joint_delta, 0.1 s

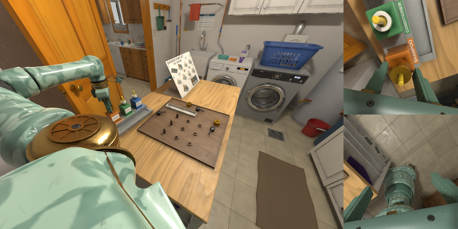R joints 128 32 -99 106 151 -110 108, 432 -115 260, 0 0 -100, 0 -100 0, 110. L joints 87 128 -84 99 129 -104 -8, 144 670 130, -1 0 -100, -19 -98 0, 47. Torso joints 302. Base. Head 55 39. Camera 129 70 489, 45 63 -63, 82 -57 0

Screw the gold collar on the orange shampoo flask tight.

R502500500500502499500500 L434508514504508561741500 B500500500
